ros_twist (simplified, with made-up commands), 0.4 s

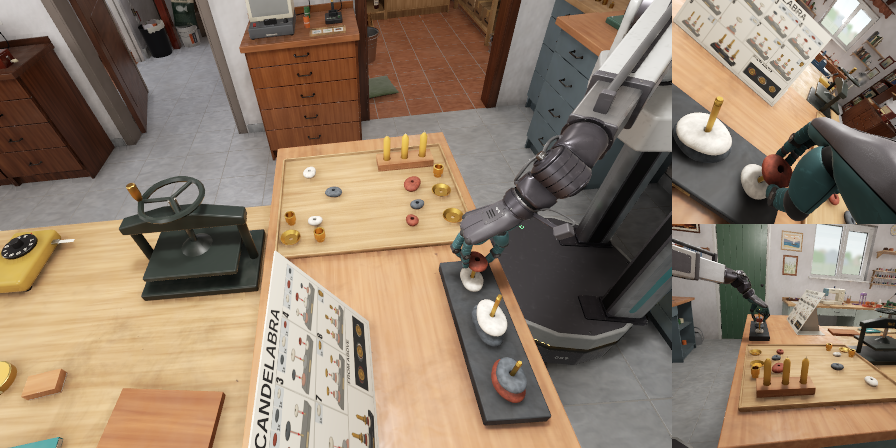R 475 505 908, 0 0 -100, 98 19 0, 33, tips 15 21 122, 23 69 123, 6 68 122, -8 29 64, -17 31 56. Base. Camera 633 1006 1532, 17 -67 -72, -98 -15 -9

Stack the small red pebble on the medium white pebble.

twist: {linear: {x: 0.000, y: 0.000, z: -0.010}, angular: {x: 0.00, y: 0.00, z: 0.00}}
gripper: {position: 0.018}
thumb: {thumb_x: 0.000, thumb_y: 0.000, thumb_z: 0.000}
index: {index_x: 0.000, index_y: 0.000, index_z: 0.000}
middle: {middle_x: 0.000, middle_y: 0.000, middle_z: 0.000}
ring: {ring_x: 0.000, ring_y: 0.000, ring_z: 0.000}
little: {little_x: 0.000, little_y: 0.000, little_z: 0.000}
cmd_vel: {linear: {x: 0.000, y: 0.000}, angular: {z: 0.000}}
